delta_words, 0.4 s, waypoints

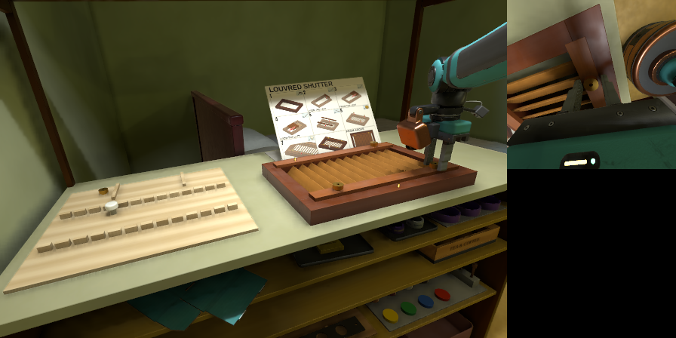R 469 281 669, 0 100 0, 20 0 -98, 35. Base. Camera 346, -2 37 93, 100 7 0

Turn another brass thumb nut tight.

R right 0 ccw 27 close 14 B500500500
